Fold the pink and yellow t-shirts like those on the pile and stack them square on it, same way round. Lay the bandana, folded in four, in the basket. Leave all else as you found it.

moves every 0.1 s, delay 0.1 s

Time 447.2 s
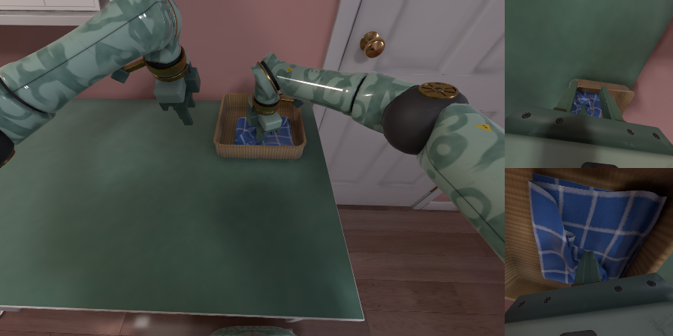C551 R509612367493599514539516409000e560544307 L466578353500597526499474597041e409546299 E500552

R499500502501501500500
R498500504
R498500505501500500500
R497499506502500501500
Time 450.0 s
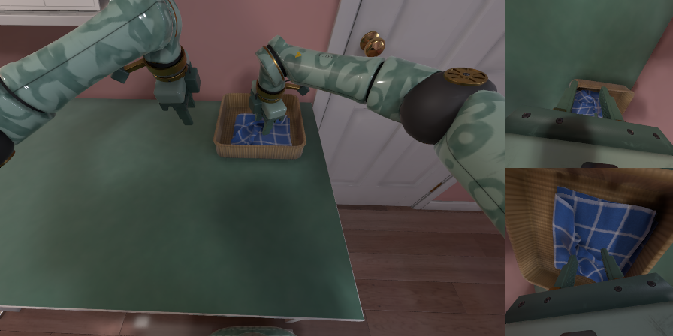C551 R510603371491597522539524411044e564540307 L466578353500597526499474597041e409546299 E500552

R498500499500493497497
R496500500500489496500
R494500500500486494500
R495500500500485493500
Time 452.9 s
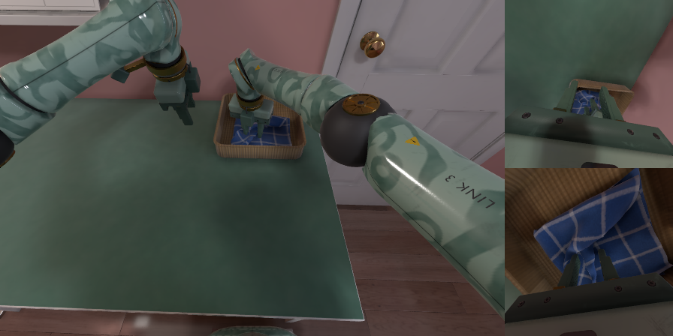C551 R504611373505598517595500469035e537545302 L466578353500597526499474597041e409546299 E500552

hold
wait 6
R500500499500500500494
hold
hold
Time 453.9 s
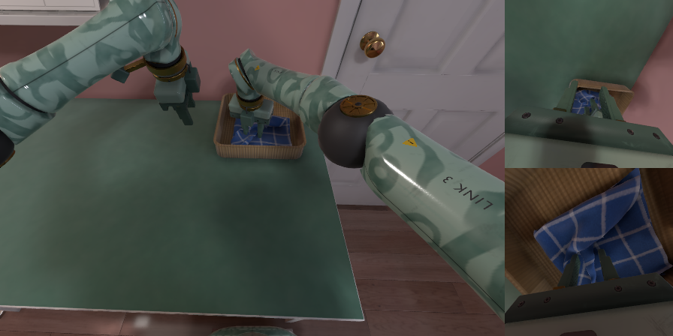C551 R503611373505599516595500469029e536545302 L466578353500597526499474597041e409546299 E500552

hold
R500500499500500500497
hold
hold
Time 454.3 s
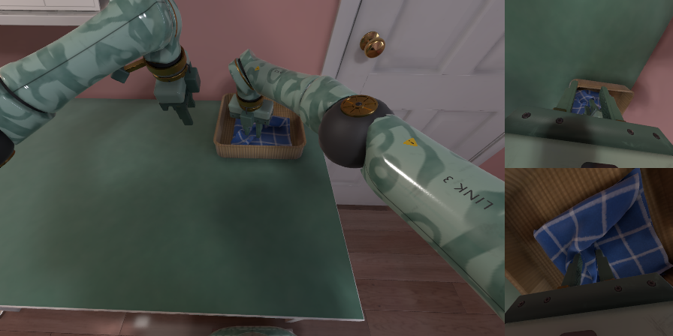C551 R503612373505599516595500469026e537545302 L466578353500597526499474597041e409546299 E500552

R500500500500500500496
hold
hold
hold
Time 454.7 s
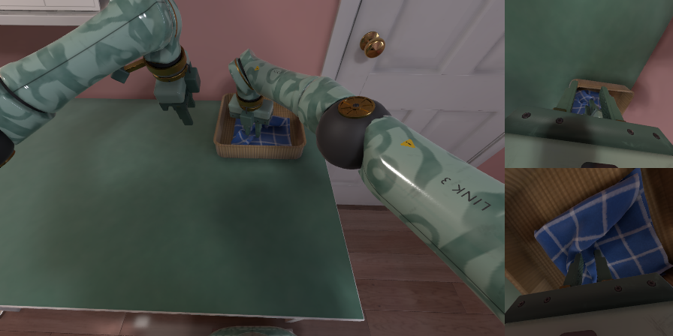C551 R503612373505599516595500469022e536545301 L466578353500597526499474597041e409546299 E500552

R501500499500500500496
hold
hold
hold
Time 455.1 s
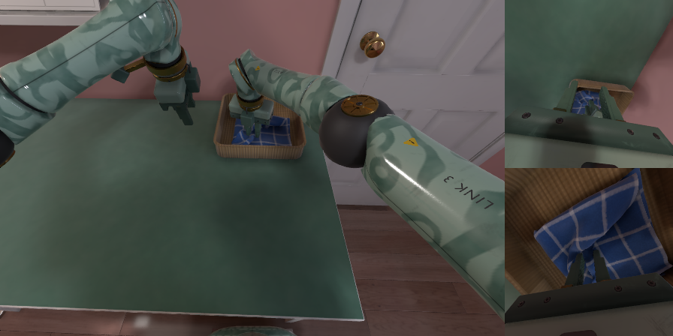C551 R503612373505599516595501469018e537545302 L466578353500597526499474597041e409546299 E500552

R500500500501500500495
hold
hold
hold
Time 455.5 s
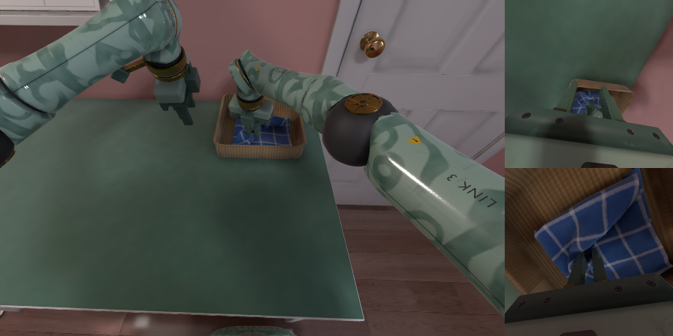C551 R503612373505598517595501469014e538545302 L466578353500597526499474597041e409546299 E500552

R500500499500500500497
hold
hold
hold
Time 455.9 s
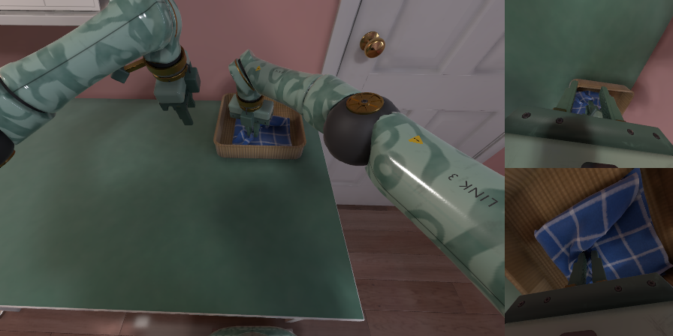C551 R503612373505598517595501469011e538545302 L466578353500597526499474597041e409546299 E500552

R500500500500500500495
R500500500500500500495
hold
hold
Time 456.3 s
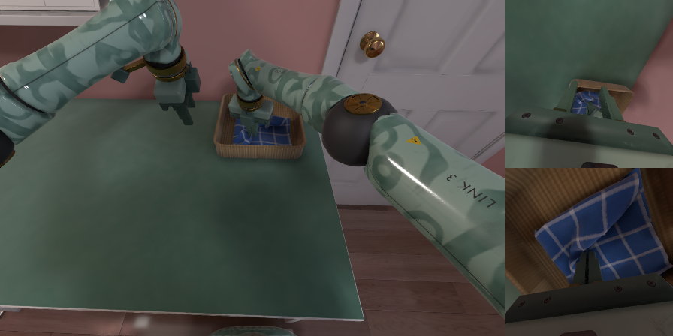C551 R503612373505598517595501469003e538545302 L466578353500597526499474597041e409546299 E500552

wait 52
R501497499500502500500
R501494497500504501500
R502492495500507501495
R504491493500510502500 L501499499
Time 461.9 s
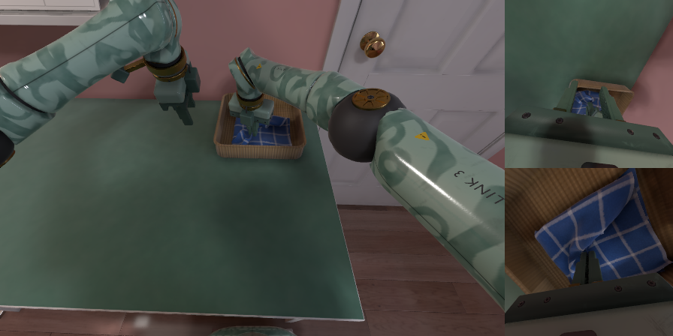C551 R504610372505598517593502463002e542543304 L466578353500597526499474597041e409546299 E500552

R503493494500511502500
R503496496499512503500
R502498496499512503500
R502498496499512503500
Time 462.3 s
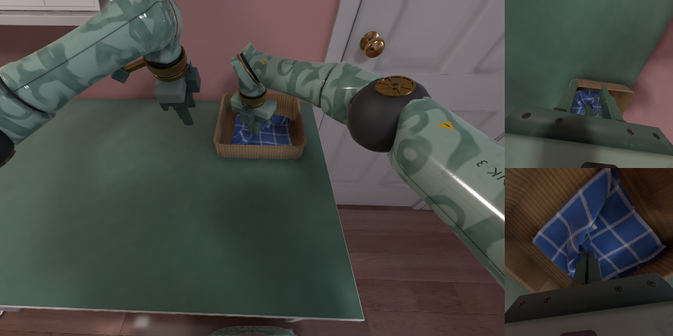C551 R505608370504599515585505447002e547541305 L466578353500597526499474597041e409546299 E500552

R503498495499512502500
R504498495499512502500
R504497495499513503500
R504497495499512503500
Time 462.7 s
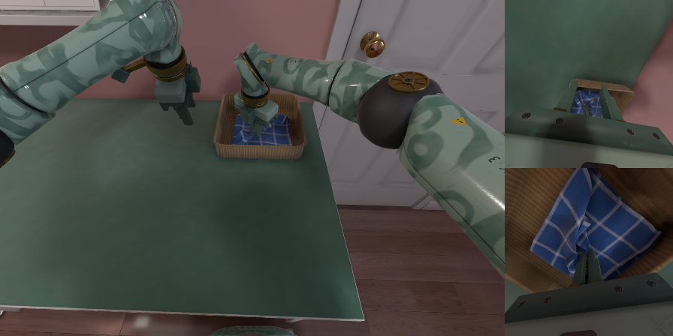C551 R506607368503599513573507432002e551540306 L466578353500597526499474597041e409546299 E500552

R505498495499512503500
R505499495499512502500
R504499496499510502500
R503498496500507501500
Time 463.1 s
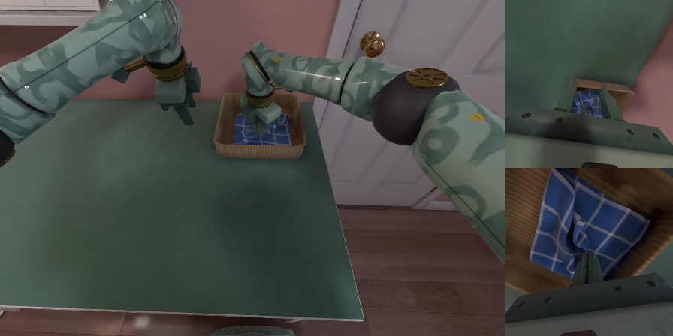C551 R508607366502599512561508421002e555539306 L466578353500597526499474597041e409546299 E500552

hold
R501499499500501500500
hold
hold
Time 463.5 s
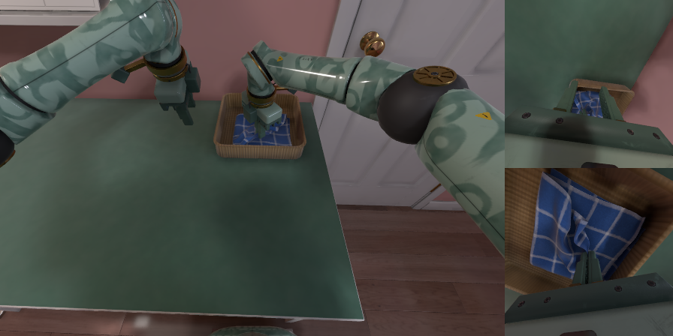C551 R509606366502599512558509419002e556539307 L466578353500597526499474597041e409546299 E500552

R500500498500503501500
R501500497500506501500
R502499496499509502500
R503499496499512502500
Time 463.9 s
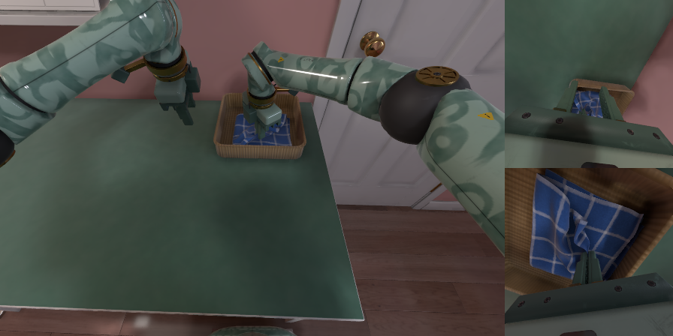C551 R509607365501599511551509415002e558539307 L466578353500597526499474597041e409546299 E500552

R503499495499513502500
R502499495499513502500
R502499495498513502500
R502499495498513502500
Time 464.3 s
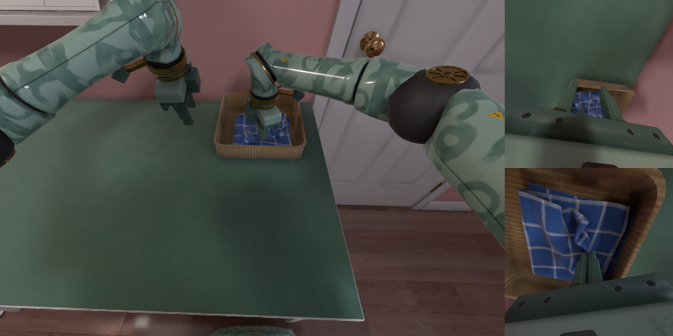C551 R510606363500600509534509406002e560539307 L466578353500597526499474597041e409546299 E500552

R502500495499513502500
R502500494499513501500
R501500494499512501500
R501500495499512501500
